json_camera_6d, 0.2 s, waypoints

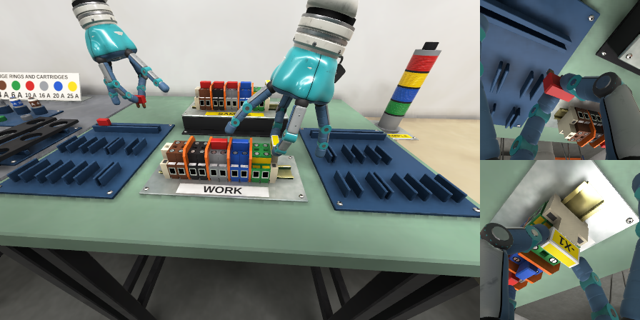R 59 -31 282, -24 78 58, -8 58 -81, 32, tips 0 -21 122, 76 0 121, 0 24 123, -76 0 122. L -230 -144 392, 23 83 51, 32 -56 76, 6, tips 0 9 122, 75 0 121, 0 -10 122, -84 0 118. Base. Head 7 36. Camera 207, 0 -81 -59
{"right": {"position": [0.059, -0.031, 0.282], "rotation": [0.967, 0.242, 0.081, -0.078, 0.584, -0.808], "gripper": 0.032, "thumb": [0.000, -0.021, 0.122], "index": [0.076, 0.000, 0.121], "middle": [0.000, 0.024, 0.123], "ring": [-0.076, 0.000, 0.122]}, "left": {"position": [-0.230, -0.144, 0.392], "rotation": [-0.917, 0.014, 0.399, 0.324, -0.557, 0.765], "gripper": 0.006, "thumb": [0.000, 0.009, 0.122], "index": [0.075, 0.000, 0.121], "middle": [0.000, -0.010, 0.122], "ring": [-0.084, 0.000, 0.118]}, "base": [0.000, 0.000, 0.000], "head": [0.130, 0.628]}

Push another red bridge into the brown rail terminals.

{"right": {"position": [0.058, -0.033, 0.281], "rotation": [0.967, 0.240, 0.083, -0.076, 0.585, -0.808], "gripper": 0.036, "thumb": [0.000, -0.024, 0.122], "index": [0.076, 0.000, 0.121], "middle": [0.000, 0.027, 0.123], "ring": [-0.076, 0.000, 0.122]}, "left": {"position": [-0.207, -0.130, 0.370], "rotation": [-0.922, 0.024, 0.386, 0.308, -0.559, 0.770], "gripper": 0.000, "thumb": [0.000, -0.013, 0.105], "index": [0.076, 0.000, 0.121], "middle": [0.000, 0.023, 0.094], "ring": [-0.084, 0.000, 0.118]}, "base": [0.000, 0.000, 0.000], "head": [0.130, 0.628]}
